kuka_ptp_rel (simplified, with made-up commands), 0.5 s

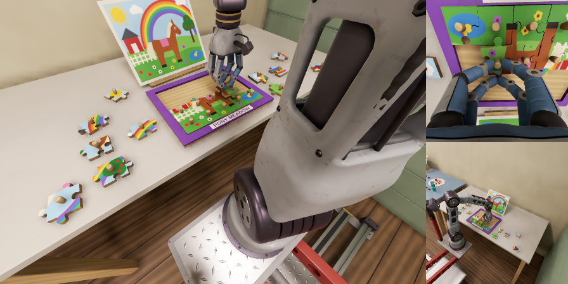R joints 24 -1 123 0 58 -114, 651 -155 51, 0 0 -100, 1 100 0, 8, tips 18 -11 146, 18 13 146, -18 6 146, -18 -6 146. Torso joints 124. Base. Camera 302 146 328, 49 -36 -79, -59 -81 0

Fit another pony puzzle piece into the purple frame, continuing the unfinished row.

PTP_REL {A1 0.54, A2 0.57, A3 0.05, A4 0.70, A5 -0.24, A6 -0.44}
GRIP(0.0)
